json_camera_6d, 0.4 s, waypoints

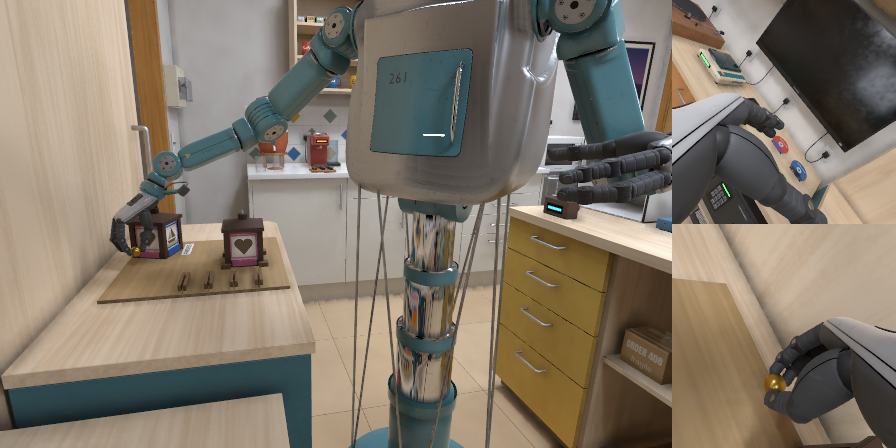R -498 61 998, -1 97 25, -73 16 -66, 15, tips 15 33 123, 25 63 125, 7 62 124. L 254 -63 445, -91 4 40, 36 -39 85, 96, tips 15 12 123, 21 -106 124, 4 -106 125. Base. Camera 375, 1 -97 -25
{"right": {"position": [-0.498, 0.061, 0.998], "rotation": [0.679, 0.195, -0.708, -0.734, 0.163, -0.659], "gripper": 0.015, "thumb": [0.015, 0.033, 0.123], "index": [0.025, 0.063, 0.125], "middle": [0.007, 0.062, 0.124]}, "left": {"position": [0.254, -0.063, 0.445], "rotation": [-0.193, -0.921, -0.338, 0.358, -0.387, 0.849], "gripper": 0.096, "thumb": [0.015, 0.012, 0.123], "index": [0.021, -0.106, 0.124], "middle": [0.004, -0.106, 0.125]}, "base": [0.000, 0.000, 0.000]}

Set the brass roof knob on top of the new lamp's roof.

{"right": {"position": [-0.496, -0.021, 0.977], "rotation": [0.895, 0.123, -0.428, -0.445, 0.226, -0.866], "gripper": 0.001, "thumb": [0.017, 0.043, 0.120], "index": [0.023, 0.057, 0.123], "middle": [0.006, 0.058, 0.123]}, "left": {"position": [0.254, -0.063, 0.445], "rotation": [-0.193, -0.921, -0.338, 0.358, -0.387, 0.850], "gripper": 0.096, "thumb": [0.015, 0.012, 0.123], "index": [0.021, -0.106, 0.124], "middle": [0.004, -0.106, 0.125]}, "base": [0.000, 0.000, 0.000]}
